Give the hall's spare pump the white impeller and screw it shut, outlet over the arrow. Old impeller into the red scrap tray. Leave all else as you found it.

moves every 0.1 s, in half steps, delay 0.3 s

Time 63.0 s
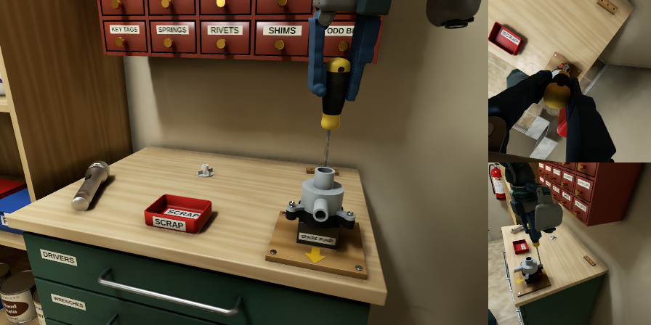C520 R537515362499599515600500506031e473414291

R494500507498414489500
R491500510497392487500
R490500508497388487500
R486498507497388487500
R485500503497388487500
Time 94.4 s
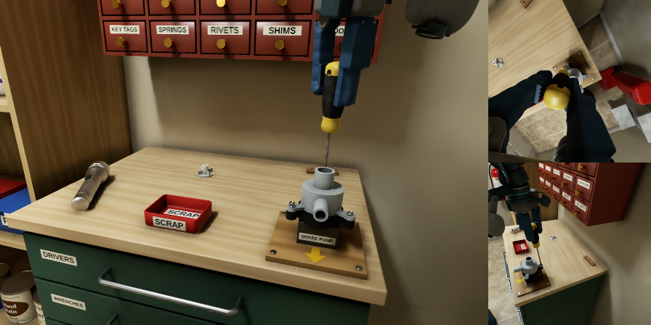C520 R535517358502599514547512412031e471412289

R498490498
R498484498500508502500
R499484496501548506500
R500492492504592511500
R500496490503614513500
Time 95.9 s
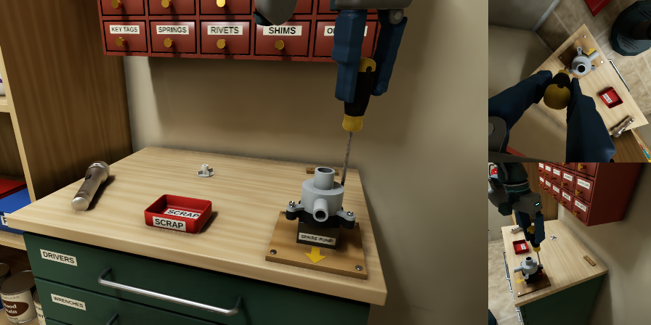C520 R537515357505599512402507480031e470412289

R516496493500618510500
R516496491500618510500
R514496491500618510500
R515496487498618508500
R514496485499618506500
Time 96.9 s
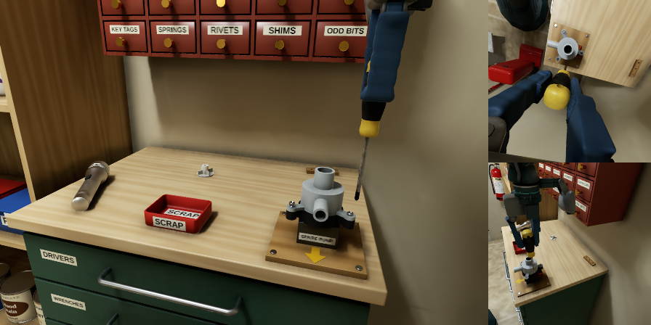C520 R545515354502600503538497592031e476418292

R492496472495618503500
R488496473495618503500
R485498474497616503500
R485498478498598502500
R486496482498572500500
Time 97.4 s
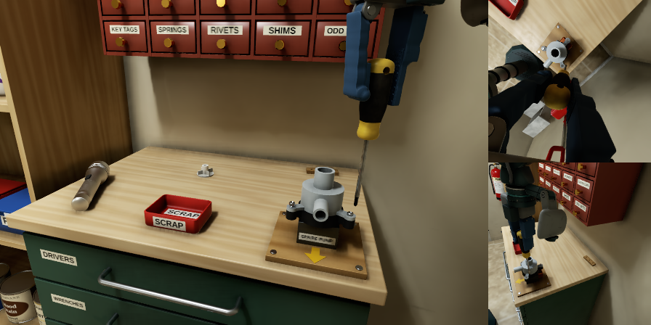C520 R545515348499600500600501510031e477417290

R490496490498540500500
hold
hold
R498498498502500500500
hold
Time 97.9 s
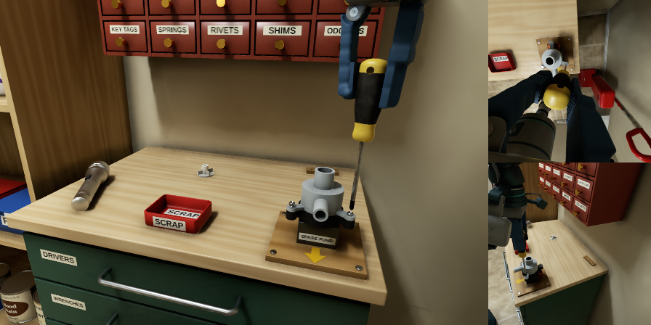C520 R542515343498600500578502437031e475414287

hold
hold
hold
R498498498
R498502498
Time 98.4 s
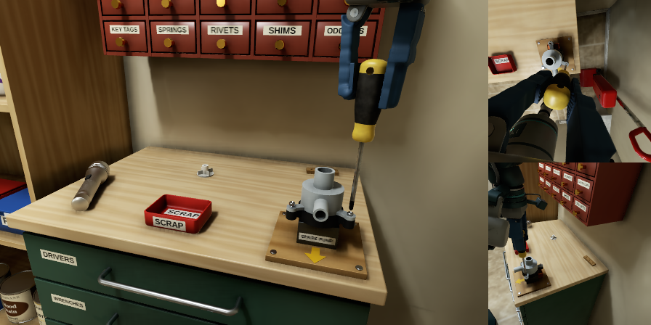C520 R542515343498600501578502437031e475414287

R498506498500502500500
R498508498500494500500
R501504504500452500500
R504500511500408500500
R503500515500386500500
R497500514502382498500
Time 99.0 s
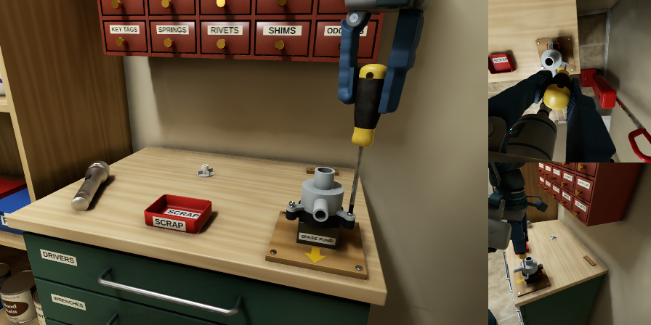C520 R543517343498600500581502441031e476414287

R493498513504382499500
R490498510504382501500
R488500509502382500500
R486500509502382502500
R483500504502382502500
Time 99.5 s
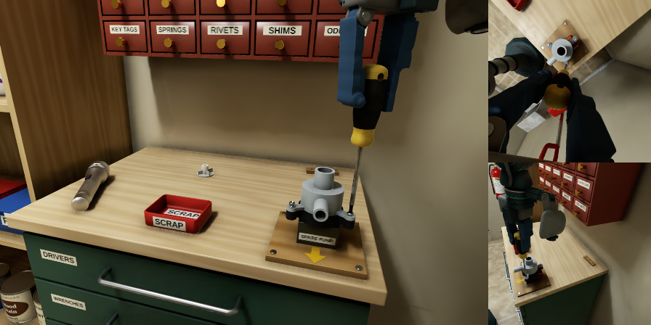C520 R543517347499600498592502540031e477417290

R482500500502382502500
R481500496502384502500
R481500494500384502500
R484500490500382502500
R484500488498382502500
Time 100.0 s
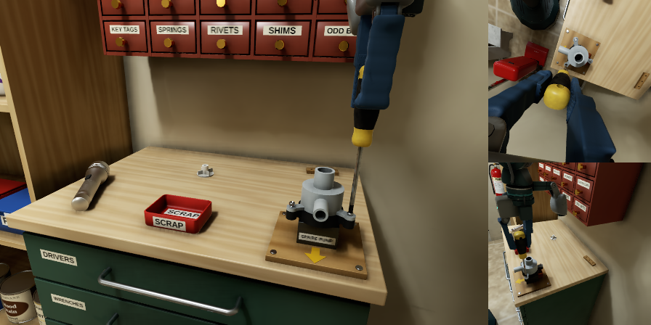C520 R539517349502600498497502600031e473415291

R487500485498382502500
R490500481498382502500
R494500480498382502500
R497500479498384500500
R501500480498384500500
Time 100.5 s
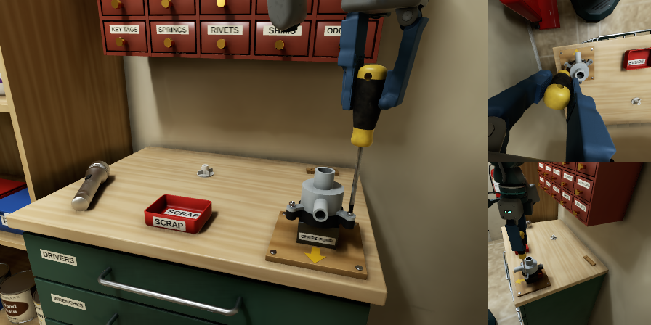C520 R536517348503600500416502554031e471412289

R504500481498382500500
R508500483497382497500
R509500486497382497500
R511500488498382498500
R515500489500384498500
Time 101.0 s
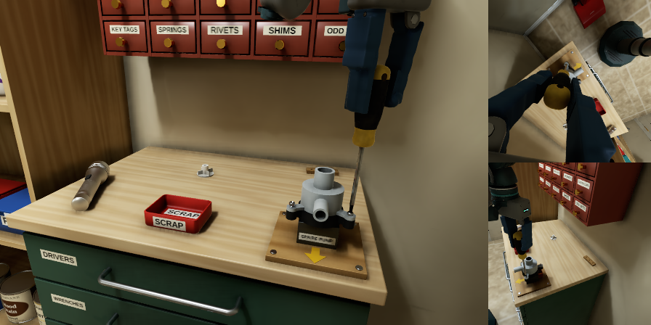C520 R536517343500600503413502451031e471410285

R516500493500384498500
R515500497499386496500
R510500500501404496500
R506500501501428496500
R502500500501460496500
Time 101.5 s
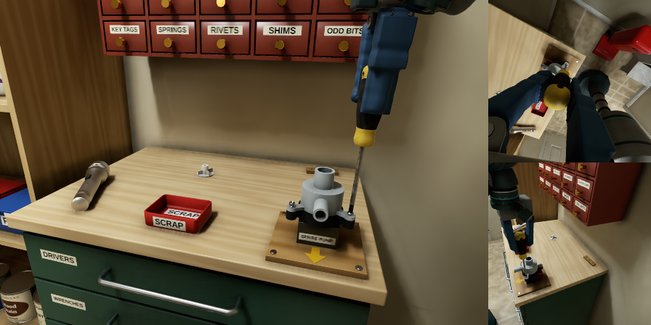C520 R540517342497600502511502401031e474413286

R498500500500486498500
R498500498
hold
hold
R498492498
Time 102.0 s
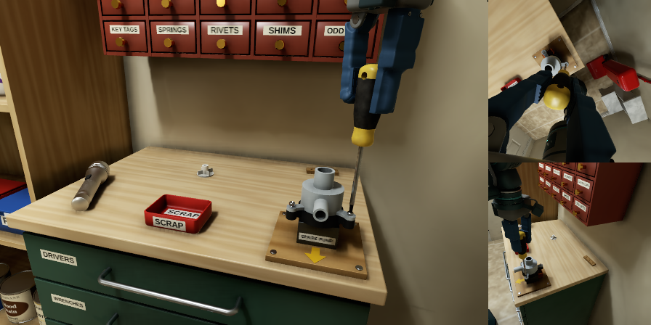C520 R541517342498600501545502411031e475413286

R497484497500508500500
R493484496500546500500
R487490495500588500500
R482496496500608500500
R482496498500610500500
R484496500500610500500
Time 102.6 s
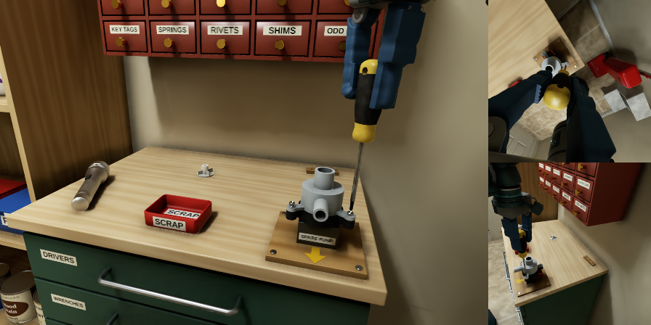C520 R541515342498600501532502405031e474412286

R485496503500612502500
R488496508502612502500
R490496510502612500500
R491496510500612500500
R493496511500612500500
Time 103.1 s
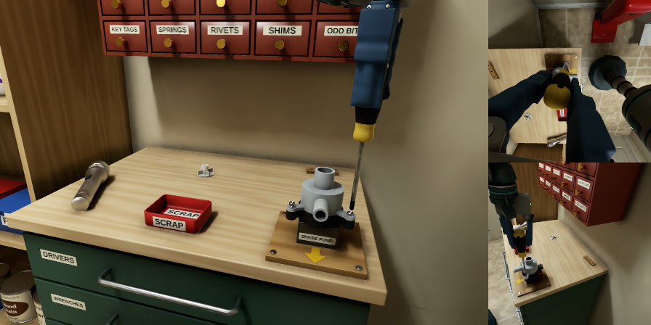C520 R537515343500600502430502429031e471410285

R497498512500612500500
R501496513500612500500
R504496511500610500500
R506498508500610500500
R509496506500612498500
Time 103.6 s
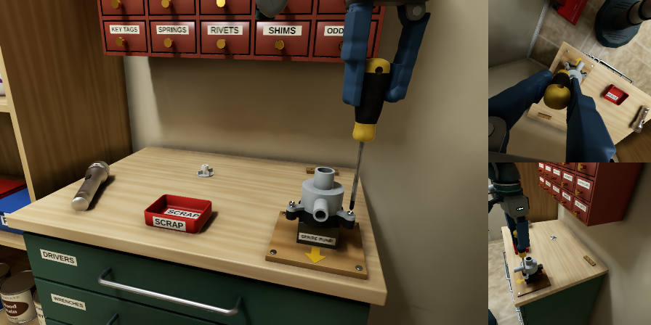C520 R536515346502600501401502513031e470410287

R509496504500612498500
R510496502500612498500
R512498501500612498500
R513496497500612498500
R512496494500612500500
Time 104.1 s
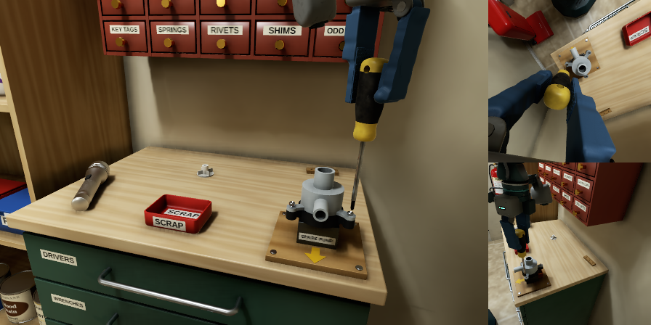C520 R538515349502600498460502591031e472413290

R510496490500612500500
R511498488500612498500
R507496487500612498500
R503496486500608500500
R501496486500590500500
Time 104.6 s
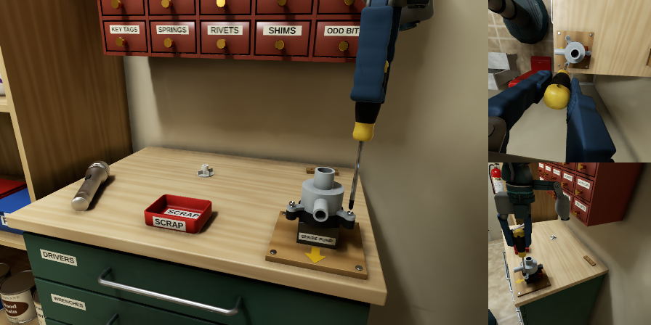C520 R542515348499600497566503575031e476416290

R501496488498568500500
R500496492498538500500
R499496496500514500500
hold
R497496497
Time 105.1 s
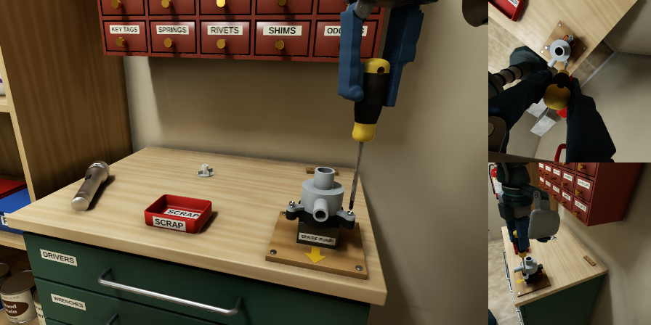C520 R543515346498600498600502509031e476416289

R497496497500500500500
hold
hold
hold
R498500498
R498504500
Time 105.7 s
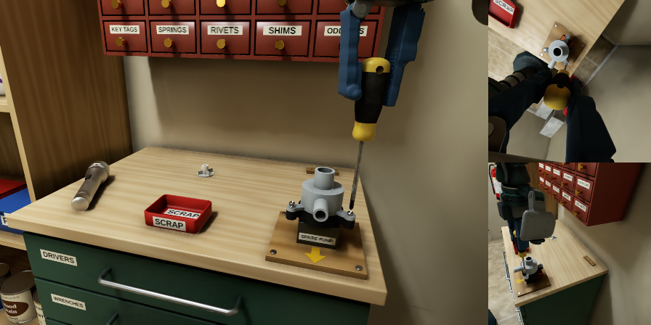C520 R543515346498600498600502502031e476416289

R496508499500502500500
R496508499500494500500
R497504503500454500500
R493502511502412500500
R491502512502392500500
R488500509502388500500
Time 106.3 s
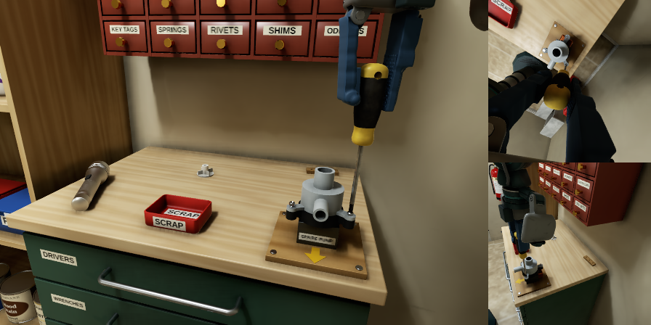C520 R543517346498600498600502503031e477416289

R484500507502388500500
R483500504502388502500
R484500500502388502500
R482500498502386502500
R481500494500386502500
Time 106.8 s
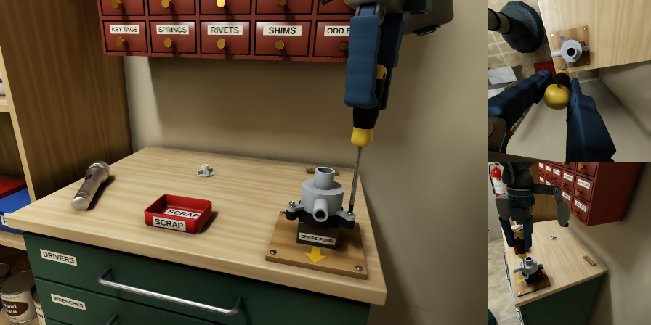C520 R541517349501600497550502587031e474416291

R481500492500388502500
R484500488500388502500
R487502485500388502500
R489502483498390502500
R492502482498390502500
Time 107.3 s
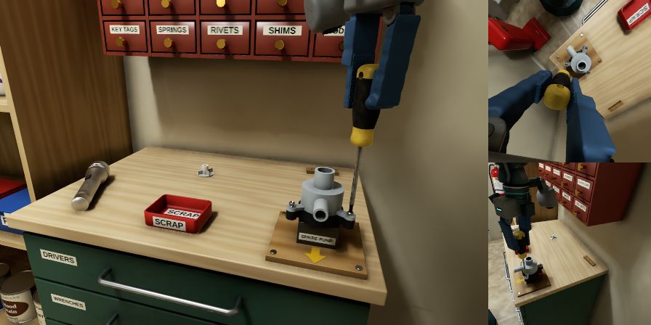C520 R537517349503600499460502592031e472413290

R496502481498388502500
R499502479498388502500
R502502482498388500500
R504502482497388497500
R507502485497388497500
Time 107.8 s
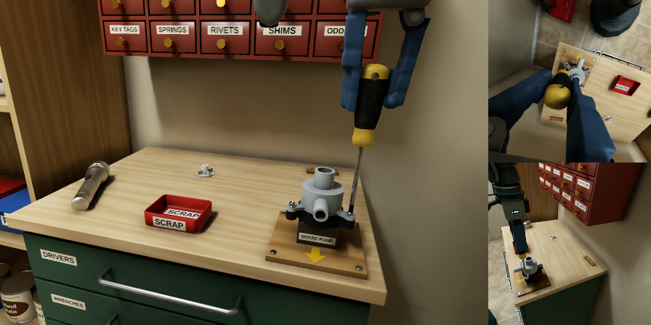C520 R535517346502600503401502514031e470410286

R511502486498388498500
R513502489498390498500
R514502491498390498500
R513502495499388496500
R515502499499390496500
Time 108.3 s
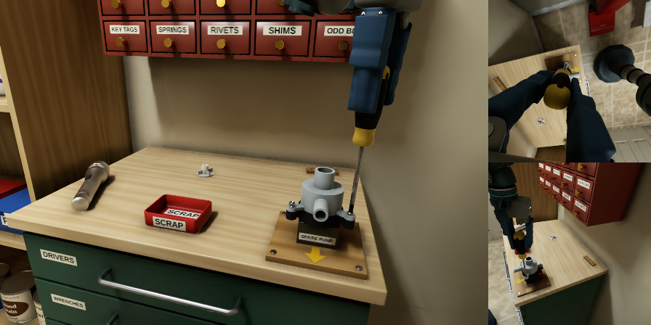C520 R537517342499600503437502422031e472411285

R510502500501408496500
R506502501500432498500
R500502498500464498500
R498502498500488498500
R497502497500498498500
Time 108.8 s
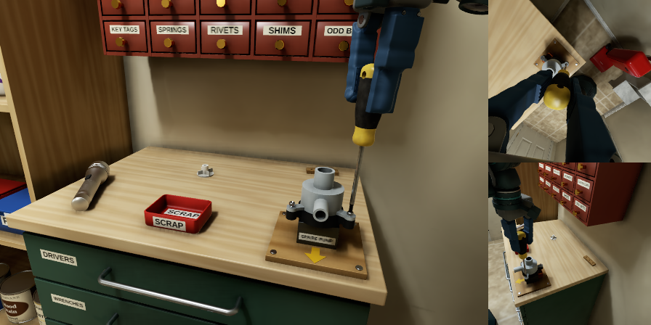C520 R541517342497600501534502406031e475413286

R498502498
hold
hold
R498492498
R497486497500510500500
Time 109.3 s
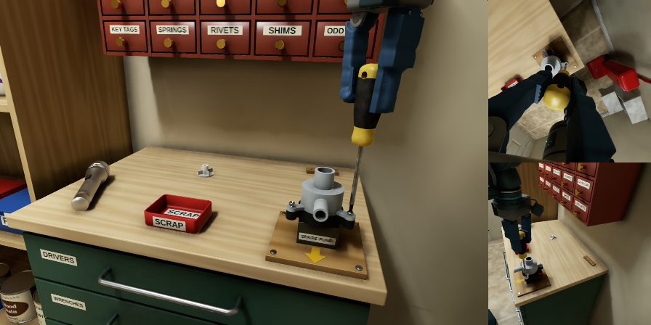C520 R541517342498600501545502411031e475413286

R493484496500546500500
R487490493500588500500
R483494494500608500500
R482496498500610500500
R485496503500610500500
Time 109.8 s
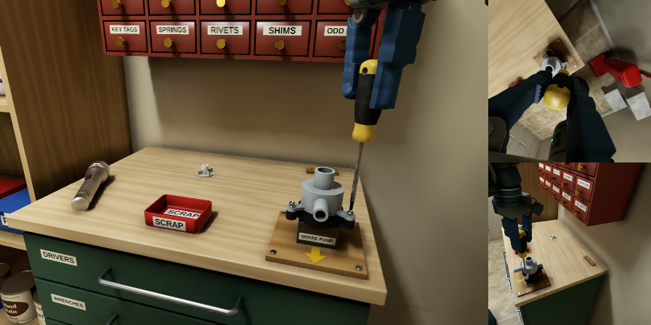C520 R541515342498600501532502405031e474412286

R485498505500612502500
R488496508500612502500
R490496508500612500500
R492496508502610500500
R493496511502610500500
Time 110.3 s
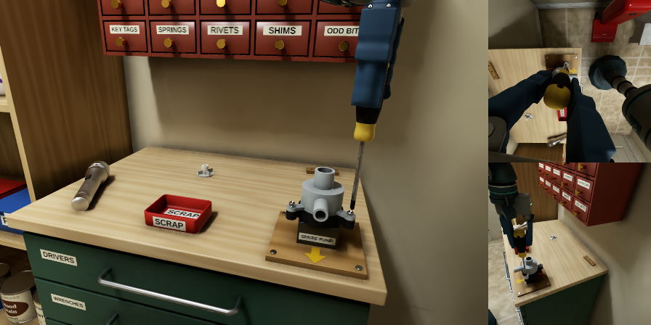C520 R537515343500600502437502422031e471410285

R497496512500612500500
R501498513500612500500
R504498511500612498500
R504498509500612500500
R507496506500612500500
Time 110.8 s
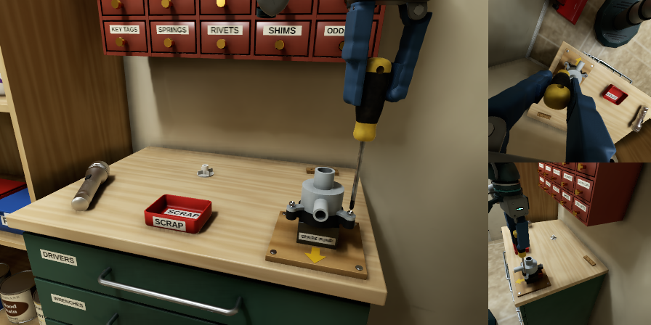C520 R536515346502600501401502513031e470410287

R511496505500612498500
R512496503500612498500
R510496500500612498500
R513496497500612498500
R512498494500612500500
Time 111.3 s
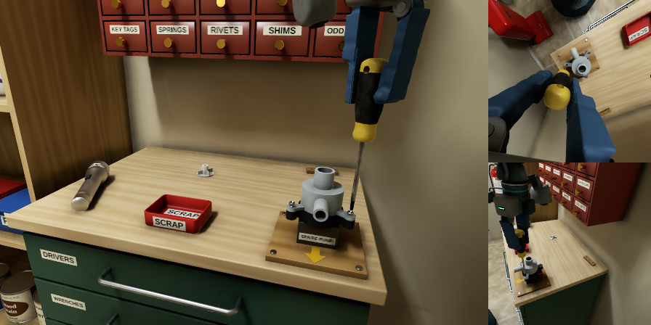C520 R538515349502600499460502592031e472413289

R510498490500612500500
R509496488500612498500
R507494487500612498500
R505496487500608500500
R503498486500590500500
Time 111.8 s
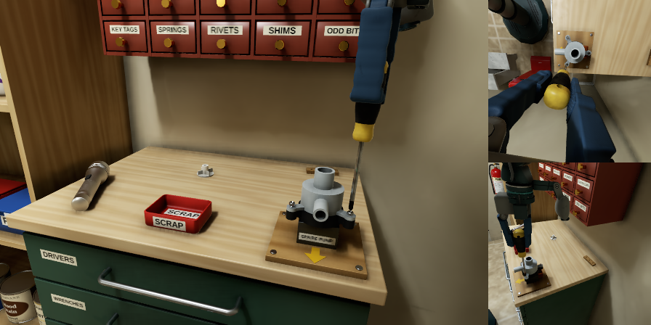C520 R542515349500600497558502582031e475416290

R501498488498568500500
R497494493498538500500
R497496495500514500500
hold
hold
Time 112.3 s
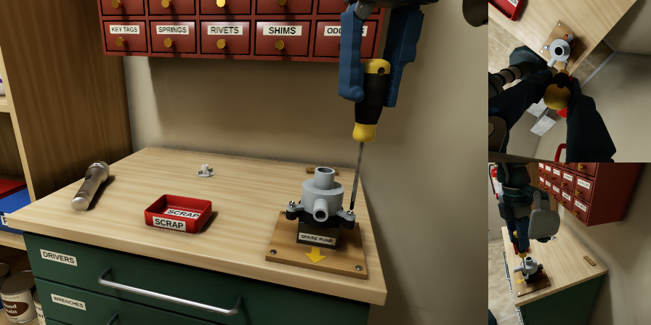C520 R543515346498600498600502509031e476416289

hold
R498498500
R498502500
R496506499500502500500
R496506499500494500500
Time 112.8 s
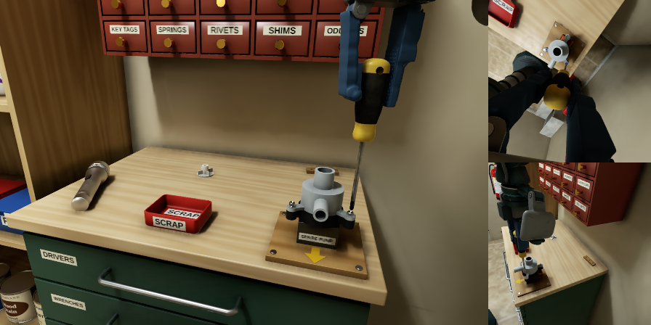C520 R543515346498600498600502502031e476416289

R497504505500454500500
R493502511500412500500
R491502512502392500500
R488502509502388502500
R486500507502388502500
